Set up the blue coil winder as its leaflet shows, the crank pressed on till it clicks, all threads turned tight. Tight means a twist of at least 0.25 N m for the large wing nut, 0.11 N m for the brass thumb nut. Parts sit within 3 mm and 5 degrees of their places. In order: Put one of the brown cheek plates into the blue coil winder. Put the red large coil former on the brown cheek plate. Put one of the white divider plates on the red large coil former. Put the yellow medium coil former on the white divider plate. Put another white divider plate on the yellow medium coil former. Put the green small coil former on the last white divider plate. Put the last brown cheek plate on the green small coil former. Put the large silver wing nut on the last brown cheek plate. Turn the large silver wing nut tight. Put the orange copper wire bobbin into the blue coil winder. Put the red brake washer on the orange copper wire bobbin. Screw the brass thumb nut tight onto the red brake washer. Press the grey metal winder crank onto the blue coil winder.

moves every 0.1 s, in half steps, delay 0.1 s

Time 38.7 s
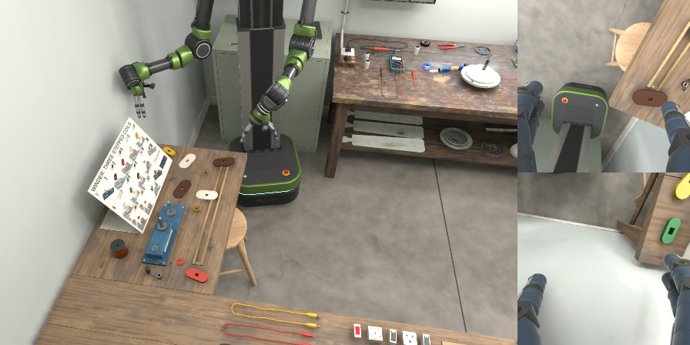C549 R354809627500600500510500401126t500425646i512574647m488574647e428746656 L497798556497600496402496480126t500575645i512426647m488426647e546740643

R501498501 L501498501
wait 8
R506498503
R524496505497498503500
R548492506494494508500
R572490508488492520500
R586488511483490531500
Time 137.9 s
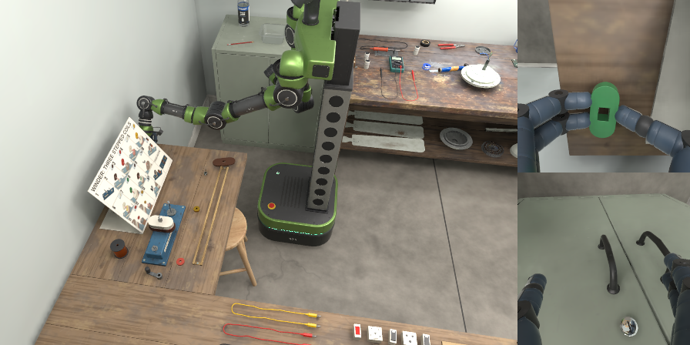C549 R529895762490592539401487506126t500425646i512574647m488574647e557837665 L364843590499600499477499403021t500519628i512481630m488481630e453797589

L605434532502498515500
L625434537505498526500
L633436538507498535500
L634440534509500542500
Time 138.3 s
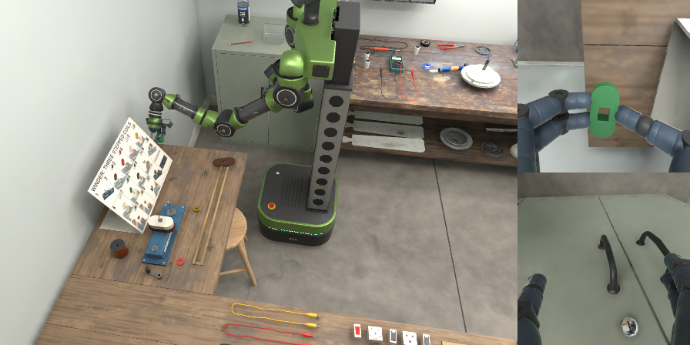C549 R529895762490592539401487506126t500425646i512574647m488574647e557837665 L381833596487599501478498403021t500519628i512481630m488481630e468814590

L630442526510500546500t500492497i500508497
L627442515512500547500
L627440505512498547500
L629438487510498544500
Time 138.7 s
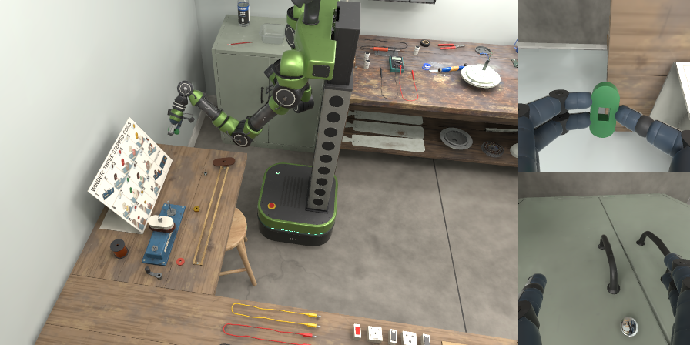C549 R529895762490592539401487506126t500425646i512574647m488574647e557837665 L400824599462592506478498402021t500519628i512482630m488481630e487827588

L625438469507498540500
L601448452504498528500
L574460438499498518500
L551472431495498509500
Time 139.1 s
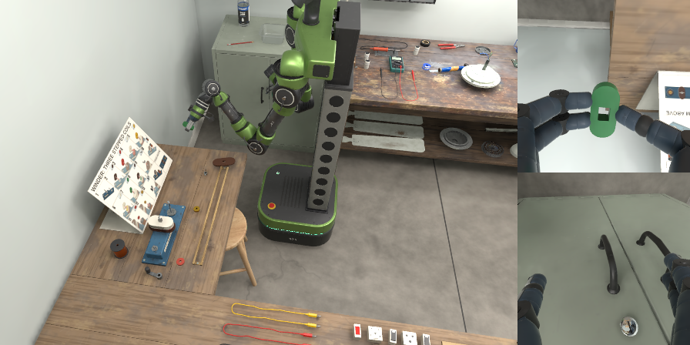C549 R529895762490592539401487506126t500425646i512574647m488574647e557837665 L416815593446584509480497402021t500519628i512482630m488481630e502834583

L539476428494498507500
L530480425491496502500
L524482422490496499500
L519484420489496495500
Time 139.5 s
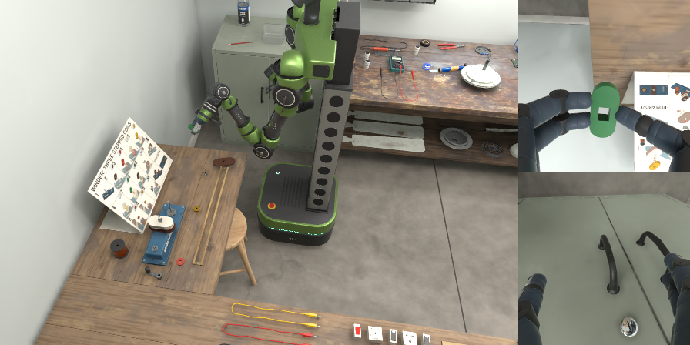C549 R529895762490592539401487506126t500425646i512574647m488574647e557837665 L421812582444583505481493402021t500519628i512482630m488481630e506835579

L517484418489496495500
L522482402486494490500
L525478382485494487500
L529474367485492481500
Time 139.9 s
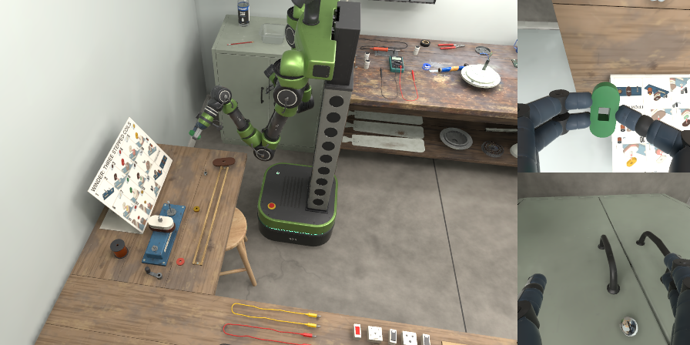C549 R529895762490592539401487506126t500425646i512574647m488574647e557837665 L424810569447585499483488402021t500519628i512482630m488481630e504835576

L530474359485492479500
L533472355485494479500
L533472355485494481500
L533472355486494484500
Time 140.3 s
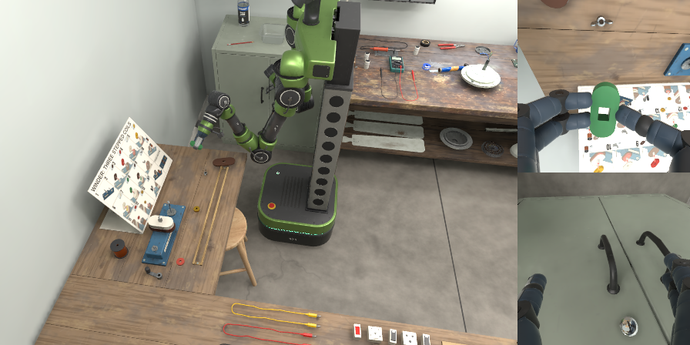C549 R529895762490592539401487506126t500425646i512574647m488574647e557837665 L429806544458590490484482403021t500519628i512482630m488481630e498833570

L529474354485494487500
L519480354486494490500
L506486354488494492500
L482496358490496493500
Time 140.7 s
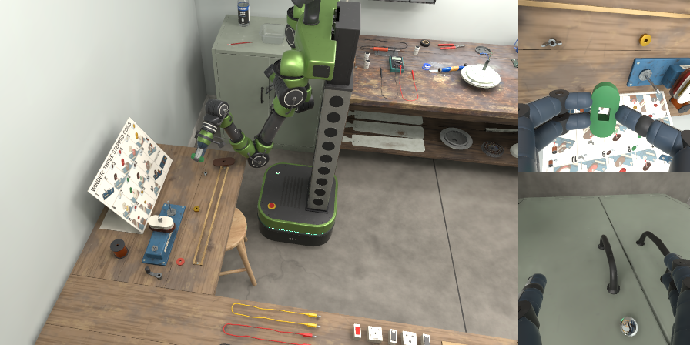C549 R529895762490592539401487506126t500425646i512574647m488574647e557837665 L432803524464592483486477404021t500519628i512482630m488481630e494831560

L460506362491496495500
L440516369493496496500
L425524377497496495500
L415526380503498488500
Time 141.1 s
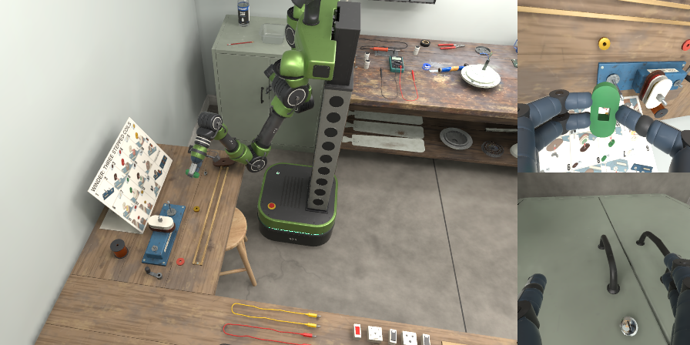C549 R529895762490591539401487506126t500425646i512574647m488574647e557837665 L426804502468592479487473405021t500519628i512482630m488481630e489827551

L410528383509498482500
L410528385518498474500
L411528388522498467500
L417526395524498465500
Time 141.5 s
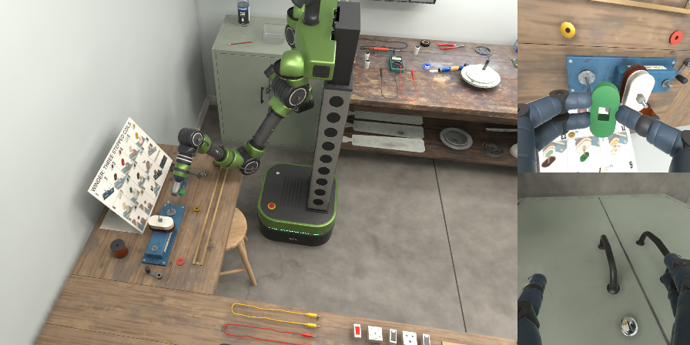C549 R529895762490591539401487506126t500425646i512574647m488574647e557837665 L412809484478596484485481403021t500519628i512482630m488481630e478817540

L425526406524498467500
L440528425522498473500
L453530445517500478500
L471522469512500487500
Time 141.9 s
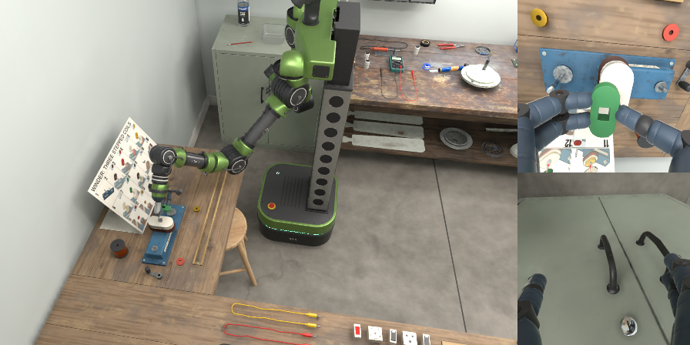C549 R529895762490591539401487506126t500425646i512574647m488574647e557837665 L401813469497600497484497401021t500519628i512482630m488481630e467801529

L485512485
L495504496
hold
hold
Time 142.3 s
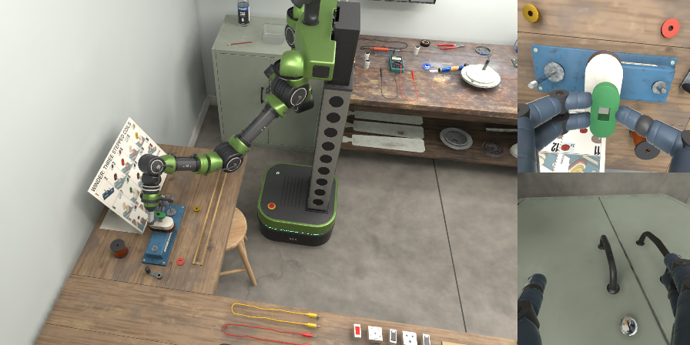C549 R529895762490591539401487506126t500425646i512574647m488574647e557837665 L398816466501600501484501401021t500519628i512482630m488481630e465797527

hold
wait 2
L503496505
Li500508496
L503496505
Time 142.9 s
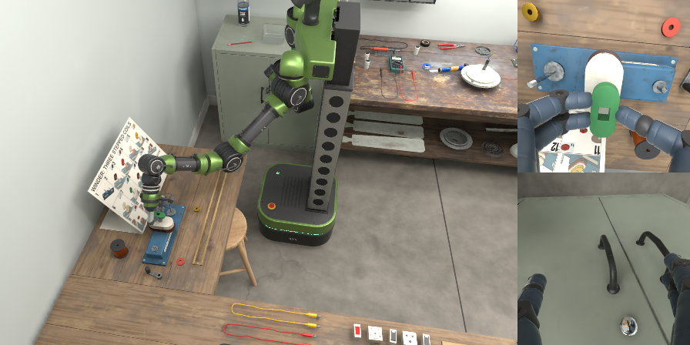C549 R529895762490591539401487506126t500425646i512574647m488574647e557837665 L398816467501600501484501401021t500519628i512482630m488481630e465797527

hold
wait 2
L503500503
L503504503
L503508503500498500500
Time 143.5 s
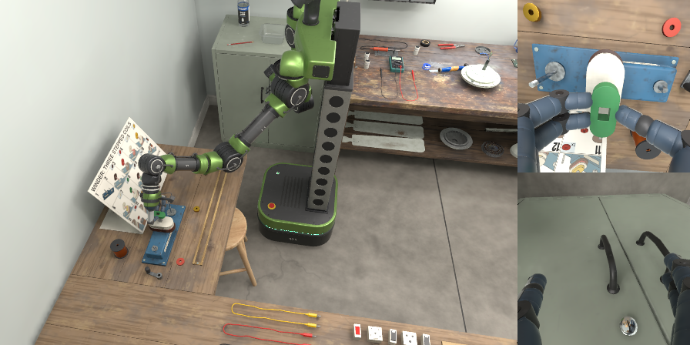C549 R529895762490591539401487506126t500425646i512574647m488574647e557837665 L398816467501600501484501401021t500519628i512482630m488481630e465798527

L503510503
L504512501
L504512501
L502512501
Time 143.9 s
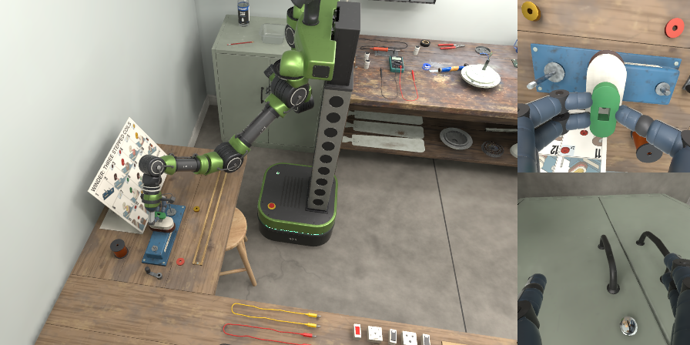C549 R529895762490591539401487506126t500425646i512574647m488574647e557837665 L398818467501600501485501401021t500519628i512482630m488481630e466799528

L502510501
L501510502
L501512502
L501512502
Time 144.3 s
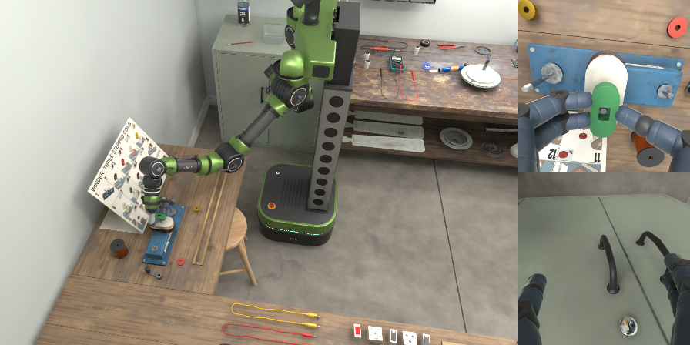C549 R529895762490591539401487506126t500425646i512574647m488574647e557837665 L398820467501600501485501401021t500519628i512482630m488481630e466799528

L502512501
L504512501
L504512501
L504510501
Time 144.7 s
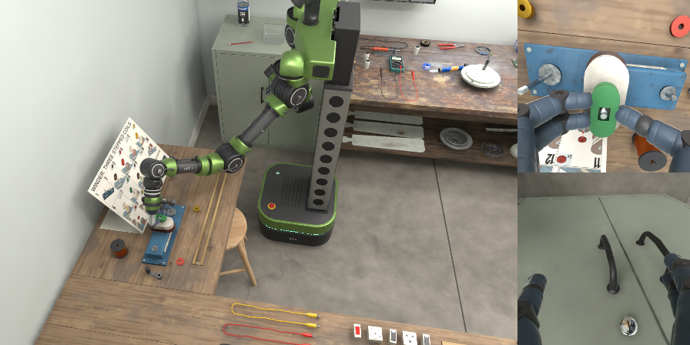C549 R529895762490591539401487506126t500425646i512574647m488574647e557837665 L398823467501600501485501401021t500519628i512482630m488481630e466800528

L502510501
L502510501
L502512501
L501510502
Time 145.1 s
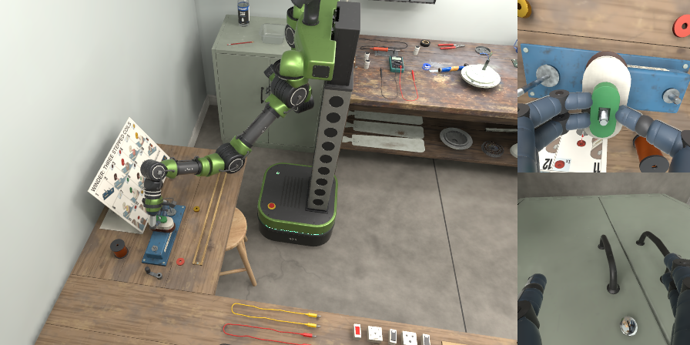C549 R529895762490591539401487506126t500425646i512574647m488574647e557837665 L398825467501600501485501401021t500519628i512482630m488481630e467801529

hold
hold
L504500501
hold
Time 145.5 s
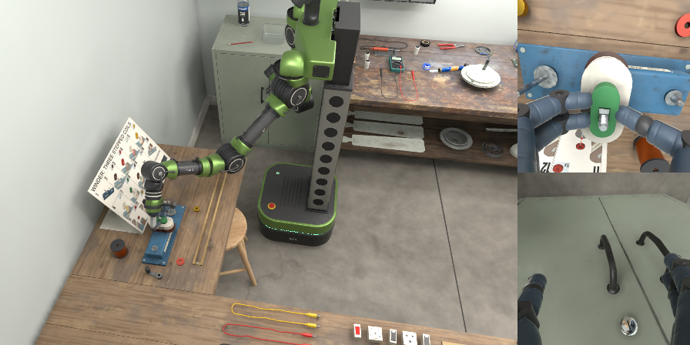C549 R529895762490591539401487506126t500425646i512574647m488574647e557837665 L398826467501600501485501401021t500519628i512482630m488481630e467801529

hold
L502498501t500495498i500505497m500505498
L501496502t500499500i500501500m500501500
L501494502t500501500i500499500m500499500
L502492501t500503500i500498500m500498500
L502486501t500504500i500497500m500497500
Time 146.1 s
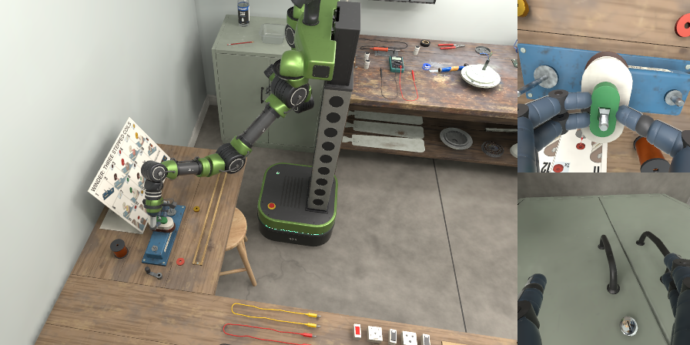C549 R529895762490591539401487506126t500425646i512574647m488574647e557837665 L398826467501600501485501401024t500521629i512480630m488480631e467801529

L502480501t500505500i500494500m500494500
L504470501t500511502i500488502m500488502
L501460502t500510502
L501452502m500492501
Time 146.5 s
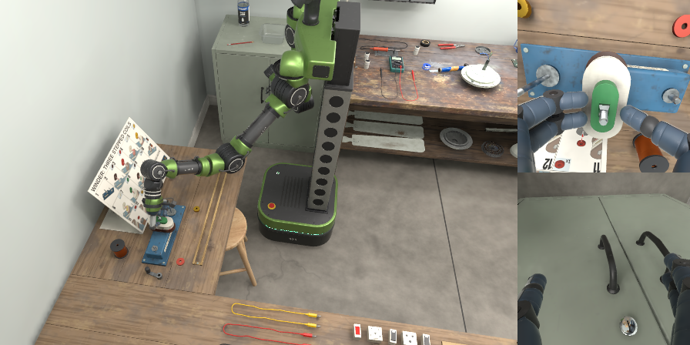C549 R529895762490591539401487506126t500425646i512574647m488574647e557837665 L398822467501600501485501401043t500531630i512471632m488470632e466800528

L501450502
L503462503
L502476501i500499500
hold
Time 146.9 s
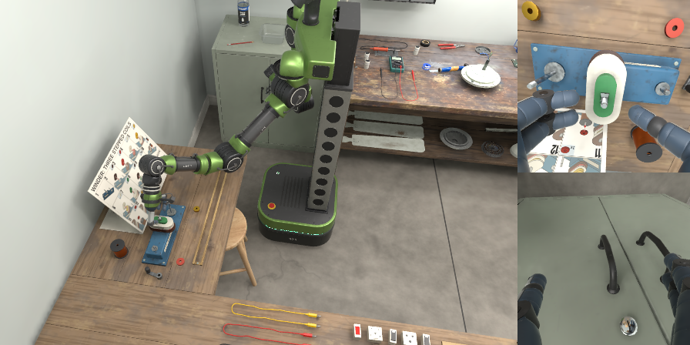C549 R529895762490591539401487506126t500425646i512574647m488574647e557837665 L398816467501600501485501401049t500534631i512468632m488467632e465798527

L502494501
hold
hold
R502498501 L503494503
R502492501e500492500 L501488502e500492500
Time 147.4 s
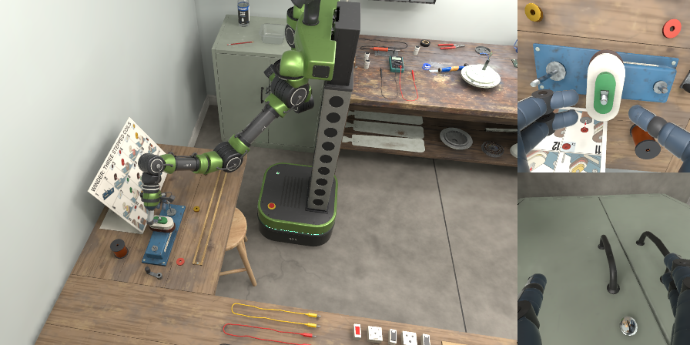C549 R529895762490591539401487506126t500425646i512574647m488574647e557837665 L398815467501600501485501401050t500534631i512467632m488467632e465797527

R502482501e500482500 L502478501e500482500
R501470502e499468502 L502466501e500468500
R501458502e499456502 L502454501e500456500
R501446502e499448502 L504442501e500446500
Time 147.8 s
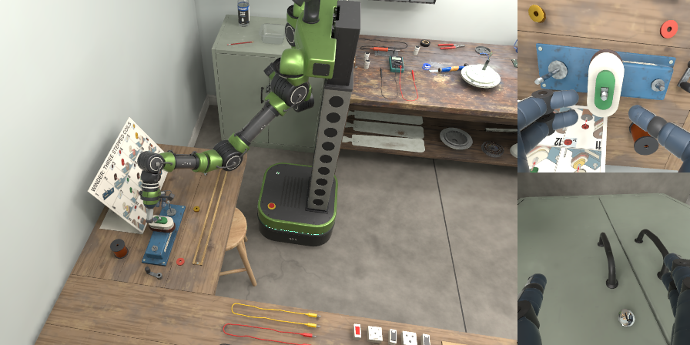C549 R529891762490591539401487506126t500425646i512574647m488574647e557834665 L398811467501600501485501401050t500534631i512467632m488467632e465793527

R502434501e500444500 L503432503e498440499
R502432501e500442500 L503430503e498438499
R502434501e500442500 L501432502e498438499
R502438501e500442500 L502436501e498440499
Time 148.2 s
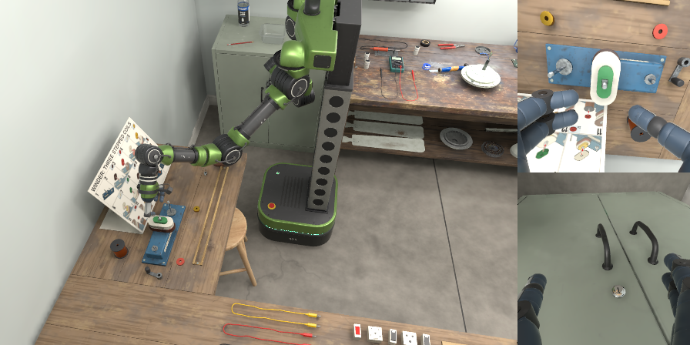C549 R529880762490591539401487506126t500425646i512574647m488574647e557825665 L398800467501600501485501401050t500534631i512467632m488467632e464784527

R502444501e500442500 L502442501e500442500
R502444501e500442500 L502442501e500442500
R502444501e499442502 L502440501e500442500
R502444501e499442502 L501440502e500442500
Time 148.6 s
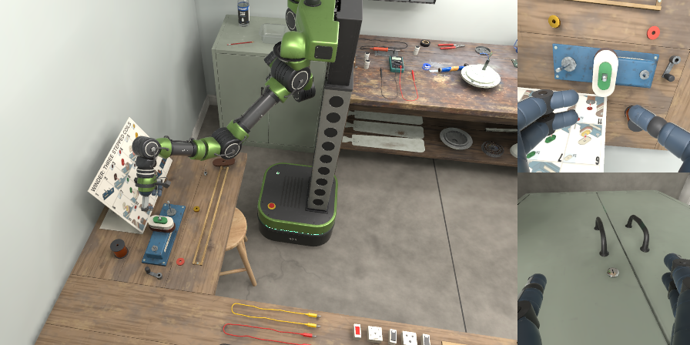C549 R529872762490591539401487506126t500425646i512574647m488574647e557815665 L398792467501600501485501401050t500534631i512467632m488467632e464775527

R502442501e499442502 L503438503e500442500
R502442501e499442502 L503438503e500442500
R501442502e499442502 L503440503e500442500
R501442502e499442502 L502438501e500442500
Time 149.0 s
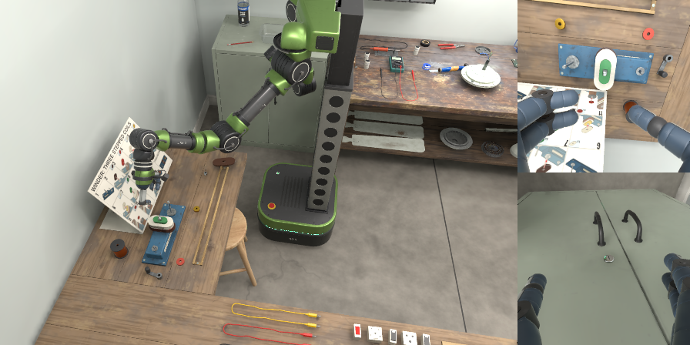C549 R529862762490591539401487506126t500425646i512574647m488574647e557806665 L398783467501600501485501401050t500534631i512467632m488467632e464766527

R501444502e499442502 L502442501e500442500
R502444501e500442500 L502440501e500442500
R502444501e500442500 L504440501e500442500
R502444501e500442500 L503440503e500442500
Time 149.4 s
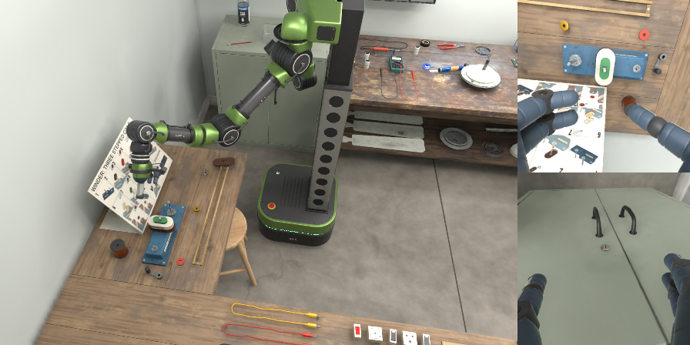C549 R529854762490591539401487506126t500425646i512574647m488574647e557797665 L398774467501600501485501401050t500534631i512467632m488467632e464757527

R502442501e500442500 L503438503e500442500
R502442501e499442502 L501438502e500442500
R502442501e499442502 L501440502e500442500
R501444502e499442502 L502442501e500442500
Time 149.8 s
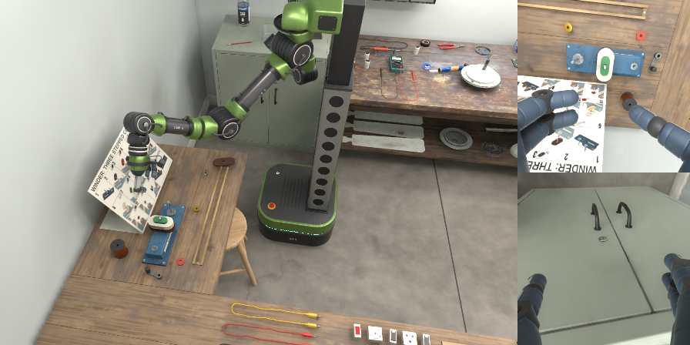C549 R529844762490591539401487506126t500425646i512574647m488574647e557788665 L398765467501600501485501401050t500534631i512467632m488467632e464747527

R501444502e499442502 L504440501e500442500
R501446502e499442502 L504444501e500444500
R502452501e499442502 L503450503e501446502
R502464501e500450500 L503460503e501456502
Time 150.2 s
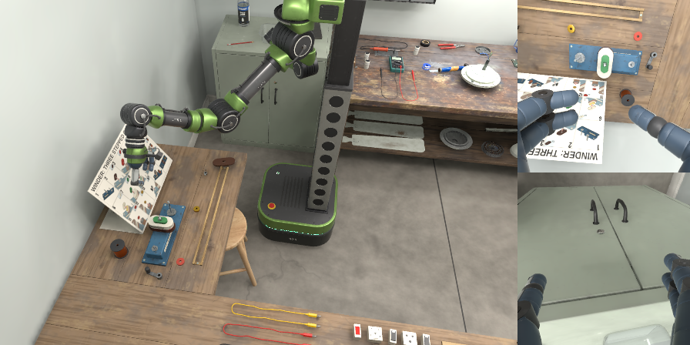C549 R529836762490591539401487506126t500425646i512574647m488574647e557779665 L398756467501600501485501401050t500534631i512467632m488467632e465739527

R502476501e500466500 L501472502e501470502
hold
hold
hold
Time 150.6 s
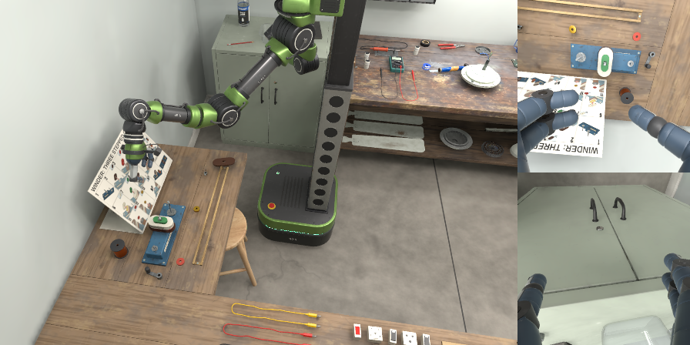C549 R529833762490591539401487506126t500425646i512574647m488574647e557775665 L398753467501600501485501401050t500534631i512467632m488467632e465735527

hold
L504496501
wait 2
L513512520491498510500
L526528541484496518500
L538546563475496528500
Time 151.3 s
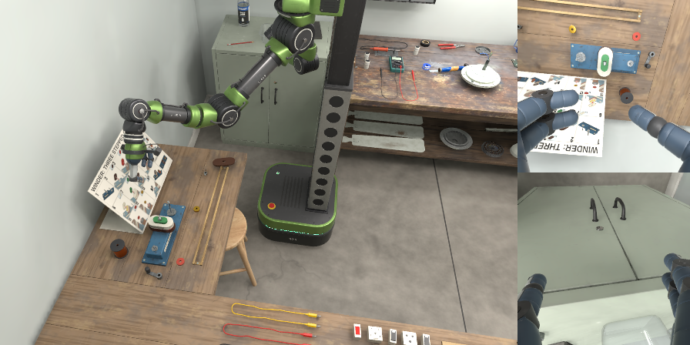C549 R529833762490591539401487506126t500425646i512574647m488574647e557775665 L399754468499600499485499401050t500534631i512467632m488467632e467740530

L545552577472494534500
L552560588469494537500
L557566593471494537500
L560574598476494535500
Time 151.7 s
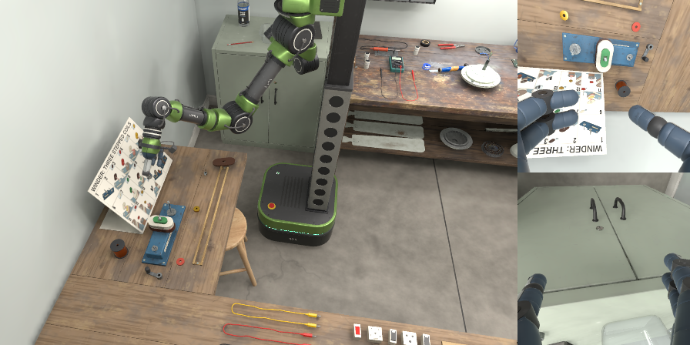C549 R529833762490591539401487506126t500425646i512574647m488574647e557775665 L405763479481597484490482402050t500534631i512467632m488467632e483760545

L562578603482492528500
L563580607490492520500
L563582607495492511500
L563584607500492508500
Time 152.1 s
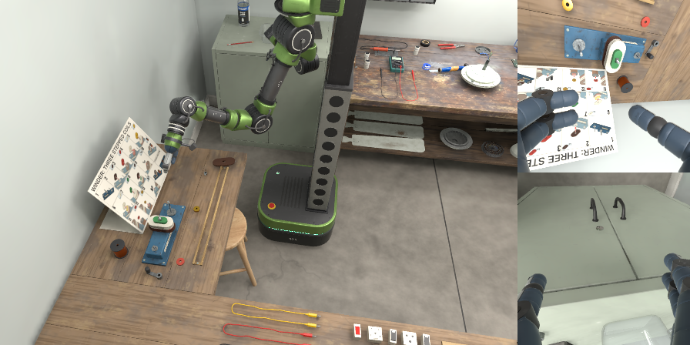C549 R529833762490591539401487506126t500425646i512574647m488574647e557775665 L415777497467591473498471404050t500534631i512467632m488467632e503772560

L561584607501492504500
L561584607503492505500
L561584607503492505500
L563584607503492505500
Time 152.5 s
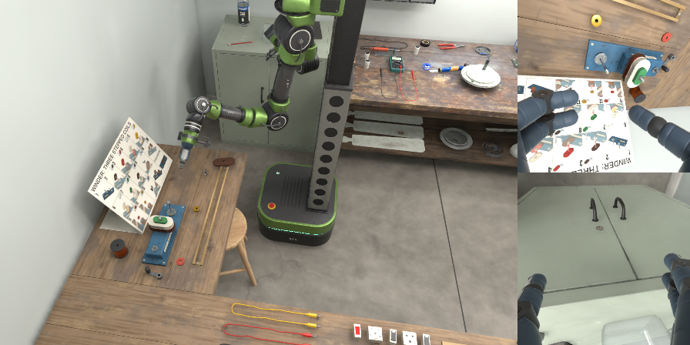C549 R529833762490591539401487506126t500425646i512574647m488574647e557775665 L423788512466590472503471404050t500534631i512467632m488467632e520776569

L564584605503492505500
L564584605505492505500
L562586605505492504500
L562584605507494504500
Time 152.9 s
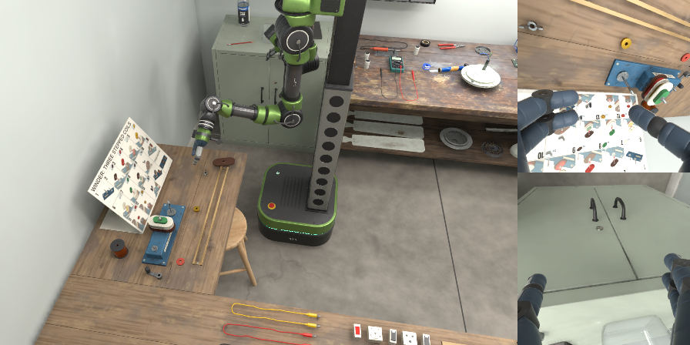C549 R529833762490591539401487506126t500425646i512574647m488574647e557775665 L433802529464589472508473404050t500534631i512467632m488467632e536776572

L562584605508494500500
L562584605510492493500
L558582602514490481500
L555580599515490469500
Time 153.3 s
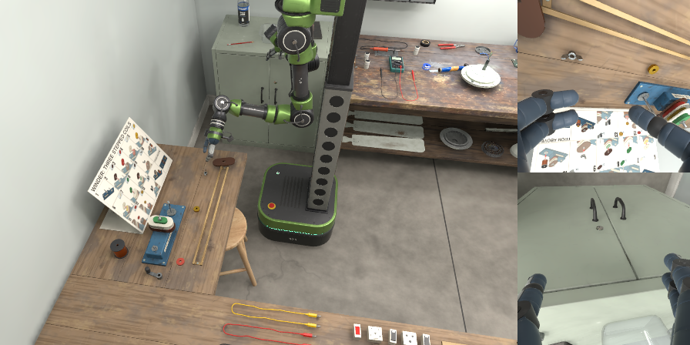C549 R529833762490591539401487506126t500425646i512574647m488574647e557775665 L442815545466590474512477404050t500534631i512467632m488467632e545775570

L549574593515490461500
L544572587513490456500
L538568577508490457500
L532562563506490464500
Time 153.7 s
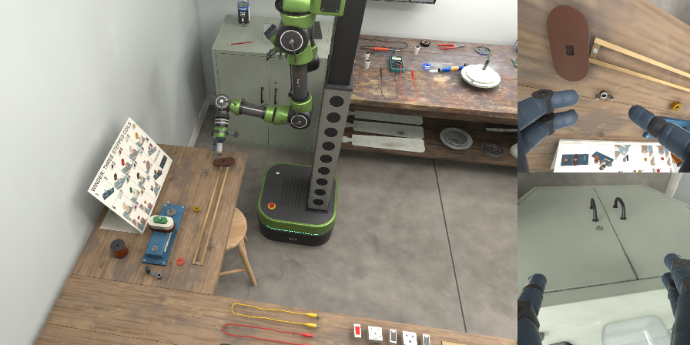C549 R529833762490591539401487506126t500425646i512574647m488574647e557775665 L450828560486597478513480403050t500534631i512467632m488467632e539776569

L522556546504492472500
L515538527503496482500
hold
hold
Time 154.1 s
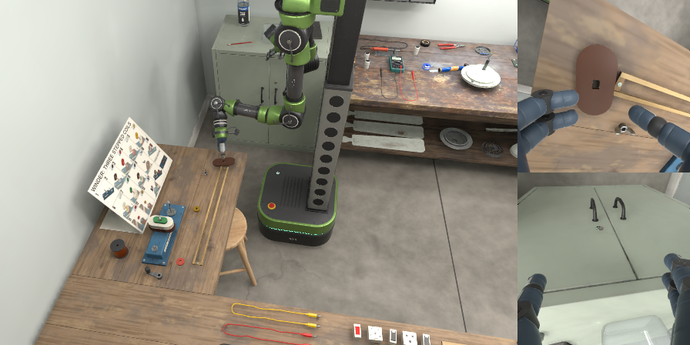C549 R529833762490592539401487506126t500425646i512574647m488574647e557775665 L454836567501598480514480403050t500534631i512467632m488467632e533776570

hold
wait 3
L501500498
L499502496
hold
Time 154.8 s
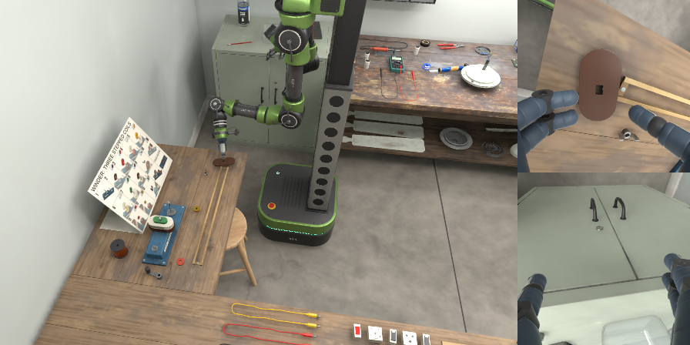C549 R529833762490592539401487506126t500425646i512574647m488574647e557775665 L454837567502598480514480403050t500534631i512467632m488467632e533776570

hold
hold
hold
L504514501
L506530502
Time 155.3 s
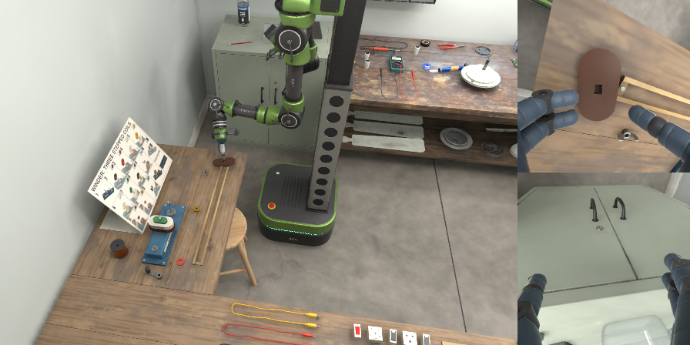C549 R529833762490592539401487506126t500425646i512574647m488574647e557775665 L454837567502598480514480403050t500534631i512467632m488467632e533776570

L506546502
L504552501500502500500
L504548501
L502538501
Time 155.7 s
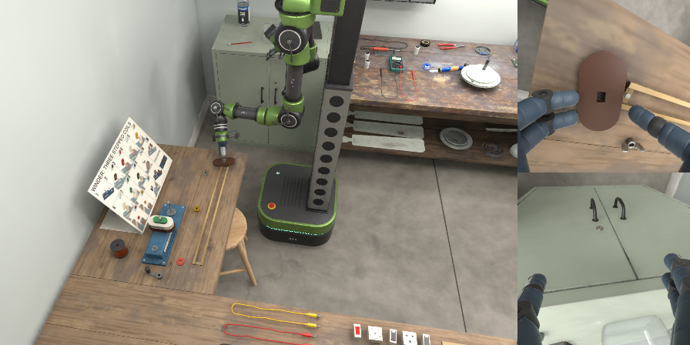C549 R529833762490592539401487506126t500425646i512574647m488574647e557775665 L455845567502598480513480403050t500534631i512467632m488467632e532776570

L502524501
hold
L502504499
hold
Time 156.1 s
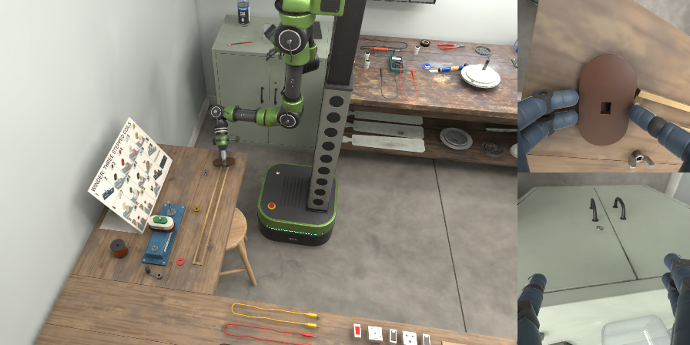C549 R529833762490592539401487506126t500425646i512574647m488574647e557775665 L455848567502598480513480403050t500534631i512467632m488467632e532776571

hold
hold
Lt500496499i500504499m500504499
Lt500495499i500505499m500505499
hold
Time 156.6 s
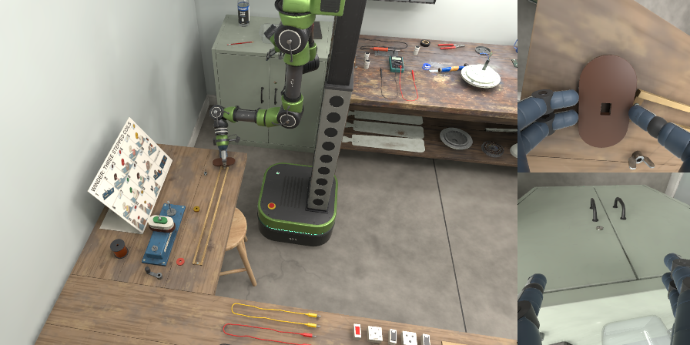C549 R529833762490592539401487506126t500425646i512574647m488574647e557775665 L455848567502598480513480403047t500532630i512468632m488468632e532776571

Lt500499499i500501499m500499499
Lt500495497i500503498m500501499
Lt500490496i500506498m500504499
Lt500487495i500509497m500507498
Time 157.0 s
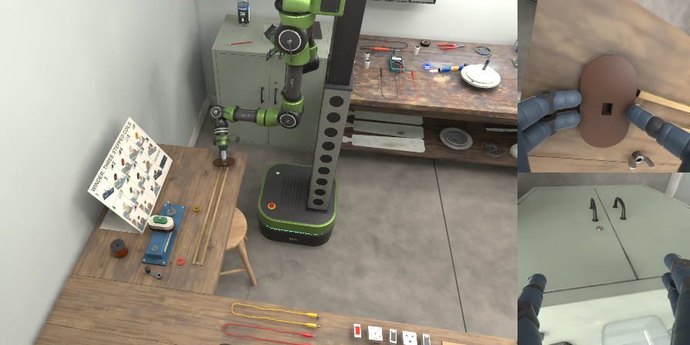C549 R529833762490592539401487506126t500425646i512574647m488574647e557775665 L455848567502598480513480403044t500531629i512470630m488469631e532776571

Lt500488495m500507498
Li500510497m500507497
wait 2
L502500501
L502496501
L502494501
L501488498
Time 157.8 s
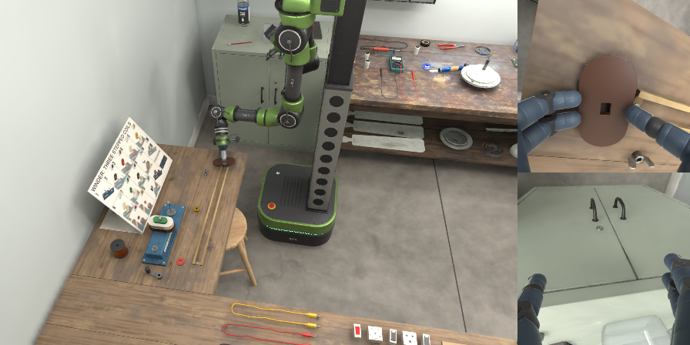C549 R529833762490592539401487506126t500425646i512574647m488574647e557775665 L455848567502598480513480403043t500530629i512470630m488470630e532777571

L501478498
L499470496
L493460481501502504500
L482456462501504513500
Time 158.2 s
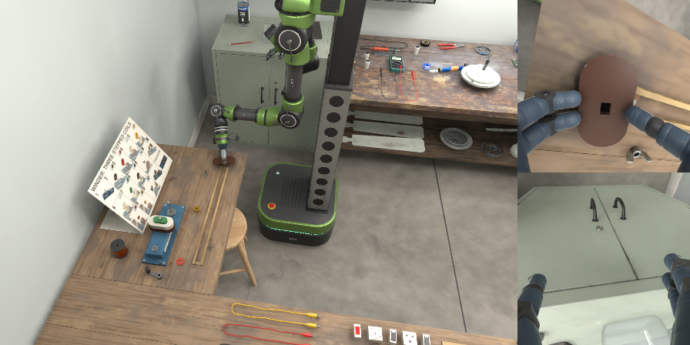C549 R529833762490592539401487506126t500425646i512574647m488574647e557775665 L455844567502598480513480403043t500530629i512470631m488470630e533776570

L469456435497506524500
L458458413495510534500
L450462397489512540500
L444464389487512540500
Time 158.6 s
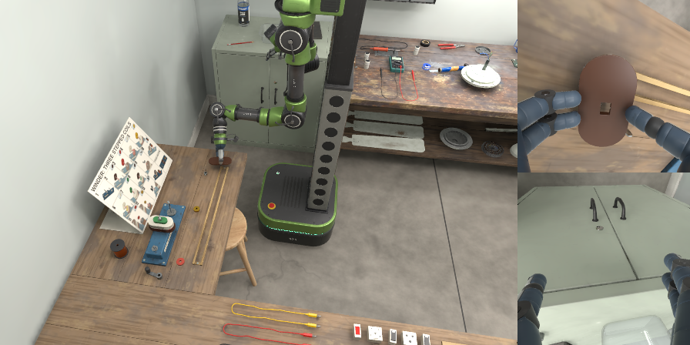C549 R529833762490592539401487506126t500425646i512574647m488574647e557775665 L449838557489597479512481403043t500530629i512470631m488470630e538776570

L442464384484512533500
L436464380485512523500
L435464378488510511500
L434464375491510504500
